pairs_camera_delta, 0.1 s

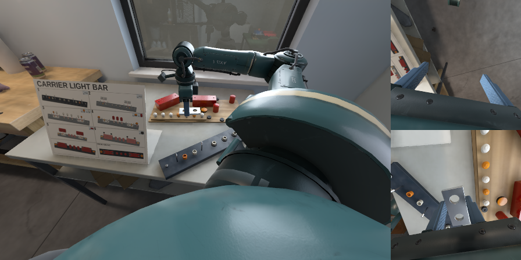R -36 -86 550, 0 70 72, -5 -72 69, 40. L -498 117 149, 0 70 72, -62 56 -55, 110. Base. Head -52 46. Camera 474, 0 -70 -72

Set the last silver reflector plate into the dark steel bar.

R: position x=+5 y=+39 z=-37 rotation rx=-0.5 ry=-4.5 rz=-5.4 grip=-5 | base forward=+0 left=+0 turn_left=+0.0
